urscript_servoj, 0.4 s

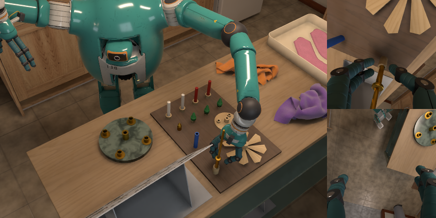R joints 135 96 -81 104 124 -116 -6, 351 -344 370, 0 0 -100, 64 77 0, 126, tips 0 -75 146, 12 74 147, -12 74 147. L joints 107 60 -110 53 -45 68 52, 629 327 79, 8 -27 -96, 67 73 -15, 27, tips 0 23 145, 12 -22 147, -12 -22 147. Torso joints 459. Base. Camera 1303 39 1115, -66 8 -74, 12 99 0
servoj([2.3619, 1.6729, -1.4133, 1.8176, 2.1577, -2.0171, -0.1000]) # right
rq_move(0) # right
set_thumb([0.000, -0.075, 0.146]) # right
set_index([0.012, 0.074, 0.147]) # right
set_middle([-0.012, 0.074, 0.147]) # right
servoj([1.8685, 1.0538, -1.9184, 0.9316, -0.7769, 1.1887, 0.9012]) # left
rq_move(200) # left
set_thumb([0.000, 0.023, 0.145]) # left
set_index([0.012, -0.022, 0.147]) # left
set_middle([-0.012, -0.022, 0.147]) # left
set_torso([0.459])
set_base([0.000, 0.000, 0.0000])

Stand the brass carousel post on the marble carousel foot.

servoj([1.8673, 1.0297, -1.9177, 0.9125, -0.7829, 1.1797, 0.9074]) # left
rq_move(199) # left
set_base([0.000, 0.000, -0.0001])
